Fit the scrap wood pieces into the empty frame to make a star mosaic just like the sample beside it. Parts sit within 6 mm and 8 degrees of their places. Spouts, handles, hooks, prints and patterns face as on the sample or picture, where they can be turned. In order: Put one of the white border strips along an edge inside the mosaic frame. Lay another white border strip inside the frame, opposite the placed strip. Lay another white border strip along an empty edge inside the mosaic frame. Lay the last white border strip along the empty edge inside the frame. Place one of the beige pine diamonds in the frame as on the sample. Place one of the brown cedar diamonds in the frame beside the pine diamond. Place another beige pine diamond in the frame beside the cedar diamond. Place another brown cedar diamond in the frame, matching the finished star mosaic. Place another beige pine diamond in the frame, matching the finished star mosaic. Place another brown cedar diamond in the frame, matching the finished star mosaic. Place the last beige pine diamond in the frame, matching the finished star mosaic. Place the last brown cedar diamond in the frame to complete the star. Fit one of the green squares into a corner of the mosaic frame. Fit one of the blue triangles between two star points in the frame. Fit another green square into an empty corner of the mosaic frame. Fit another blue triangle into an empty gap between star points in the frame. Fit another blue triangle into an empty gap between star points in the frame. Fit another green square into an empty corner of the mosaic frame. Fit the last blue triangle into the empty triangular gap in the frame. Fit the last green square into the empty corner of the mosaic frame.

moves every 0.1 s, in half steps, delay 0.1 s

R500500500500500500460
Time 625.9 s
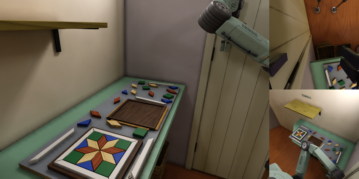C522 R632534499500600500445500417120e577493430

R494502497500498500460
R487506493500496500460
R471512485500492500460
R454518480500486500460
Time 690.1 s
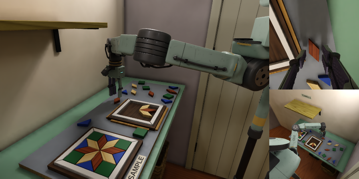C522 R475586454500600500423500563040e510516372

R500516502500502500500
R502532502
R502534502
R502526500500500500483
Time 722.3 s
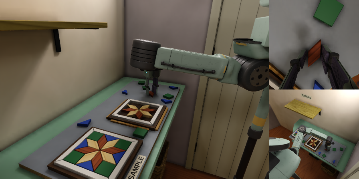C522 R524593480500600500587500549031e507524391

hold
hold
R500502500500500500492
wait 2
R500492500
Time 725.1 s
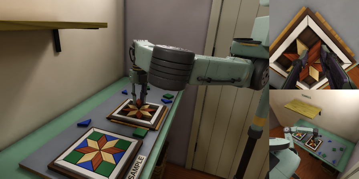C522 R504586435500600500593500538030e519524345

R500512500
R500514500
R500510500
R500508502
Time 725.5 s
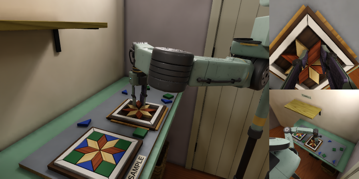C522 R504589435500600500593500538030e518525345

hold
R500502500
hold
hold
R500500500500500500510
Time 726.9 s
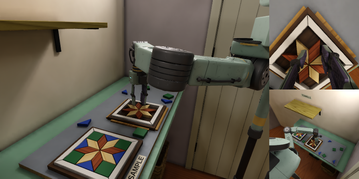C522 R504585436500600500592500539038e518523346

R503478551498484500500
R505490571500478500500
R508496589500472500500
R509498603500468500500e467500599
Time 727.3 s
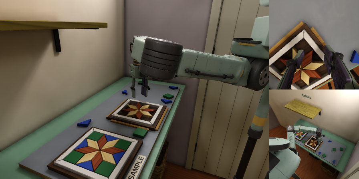C522 R505582450500600500585500553055e512520361

R510500609500466500500e472500606
R510502609500466500500
R510500611502466502500
R510500607502466502500
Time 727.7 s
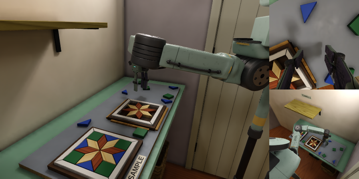C522 R507582472500600499571500571055e508520379

R510500611502464500500
R508500611502464500500
R508502609502466502500
R508502607502468502500
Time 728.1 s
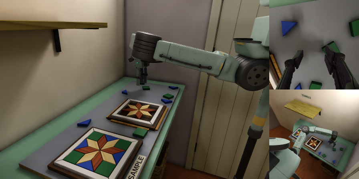C522 R509582496501600499549500587055e509519403

R510508609502466502500
R508512605500466502500
R506514591502472500500
R505514577502476500500
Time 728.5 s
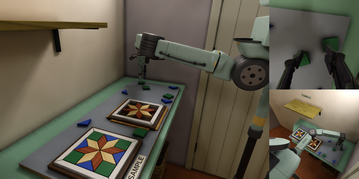C522 R512584522501600499524501597055e518522432

R501512552502482502500
R501508530502490502500
R499504512
hold
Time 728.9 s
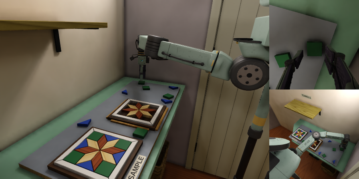C522 R512586530500600499515501599055e522524440

hold
hold
R498516500
R498532500
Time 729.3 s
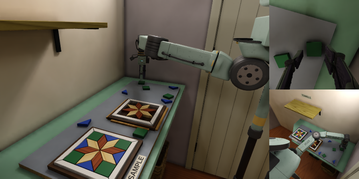C522 R512587530500600500515500599055e522524440

R498534498
R500526498500500500482
R500516500
hold
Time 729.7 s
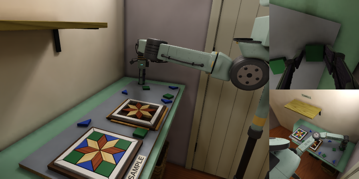C522 R512593529500600500515500599049e522528440

R500502500
hold
hold
R500500500500500500492
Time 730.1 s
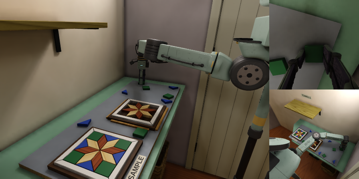C522 R512594529500600500515500599044e522528440

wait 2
R500490500
R500478498
R499464494500498500500
R495458486500494500500
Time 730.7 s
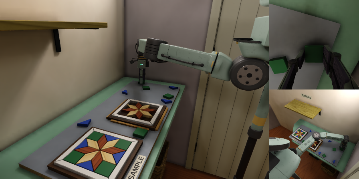C522 R512591529500600500515500599044e521526439

R491462465500488500500
R487474443500482500500
R481484420500474500500
R479494404498468498500
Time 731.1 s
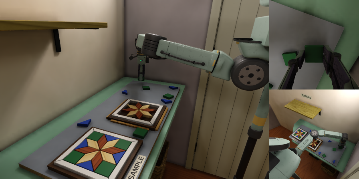C522 R510583520499600501504500600044e516520427

R476500395498464498500
R476502393500464498500e472492395
R476500393500464498500e480490396
R474500389498462498500e487486396
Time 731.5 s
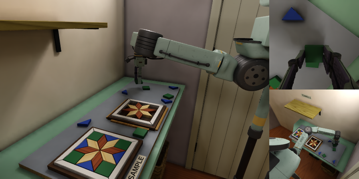C522 R504583497500600501477499597044e509517403

R476500391498464500500e495484399
R476500391498464500500e501488398
R474500389498462498500
R474500391498462498500
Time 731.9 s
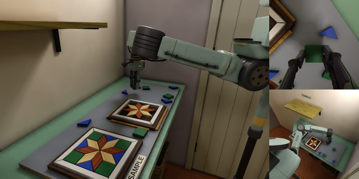C522 R499583473500600500451499587044e509514380

R474500393498464500500
R476500393500464500500
R476500393500464500500
R476502393498464500500
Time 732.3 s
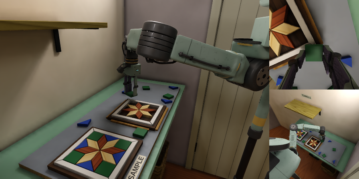C522 R494583449499600501429499570044e516511359

R476506395498466498500
R476510395498466498500e540504419
R478512410500470500500
R483512426500474500500
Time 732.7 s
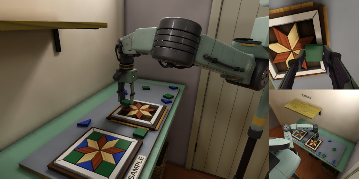C522 R489584429500600500414500552044e522511345

R489510449498482500500
R493506469498490500500
R497504488
hold
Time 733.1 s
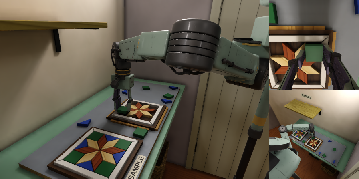C522 R486586416500600500408500538044e528511337

R500500500
hold
hold
R500504500
R502506500
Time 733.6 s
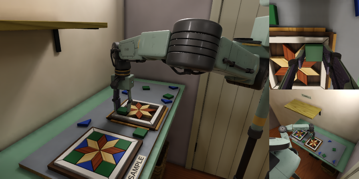C522 R486586416500600500408500539044e527511337

R502510500
R500510500
R500510500
R500506500
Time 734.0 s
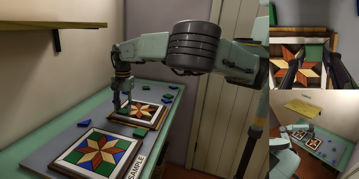C522 R486589416500600500408500539044e527512337

R500504500
hold
hold
hold
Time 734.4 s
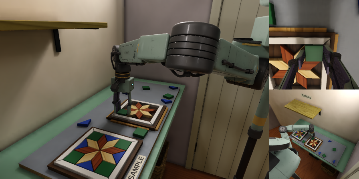C522 R486589416500600500408500539044e527513337

R500500500500498500510
R500500500500498500507
hold
hold
hold
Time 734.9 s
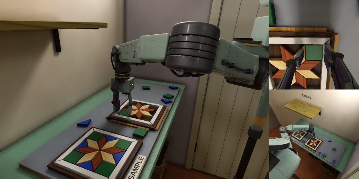C522 R486589416500600500407500538051e527512337

hold
R500492500
R500482500500502500500
R490474495500504500500
R477472488500508500490
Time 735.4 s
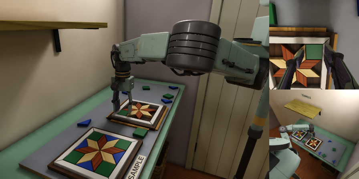C522 R486587416500600500408500539051e528511337

R460482480500514500500
R442490473500522500500
R427498465500528500500
R418502458500530502500
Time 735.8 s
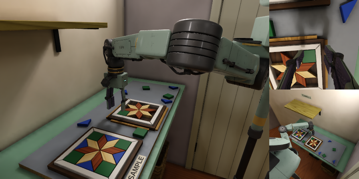C522 R478583412500600500412500548051e527512337

R416506458500530502500
R418508458500530502500
R423510463500528502500
R436510470500524502500
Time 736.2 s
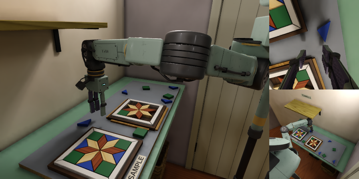C522 R458584401501600500428500569041e523518341

R458508480500516502500
R473506487500510502500
hold
R496502498
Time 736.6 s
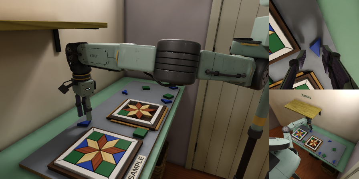C522 R449586397500600501436500577041e521520343

hold
hold
R500516500
R502532502500502500500
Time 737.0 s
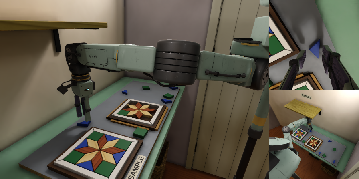C522 R449587397500600500436500576041e521521343

R502534502
R500526502500500500482
R500514500
R500506500
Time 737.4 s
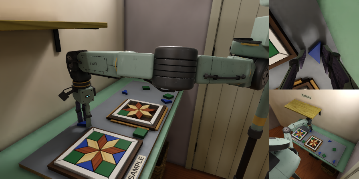C522 R449593398500600500436500577037e520524342

hold
hold
hold
hold
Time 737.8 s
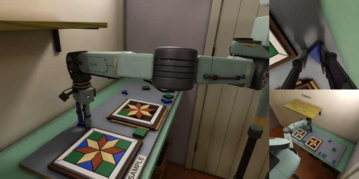C522 R449593398500600500436500577030e520524342

R500492500
R500480500
R504468502500498500500
R511462509500496500500
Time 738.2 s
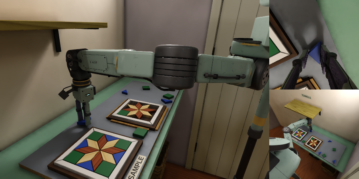C522 R450589398500600500436500576030e521522342

R528466521500492500500
R543476532500486500500
R560488546500480500500e507488495
R573496557500476498500
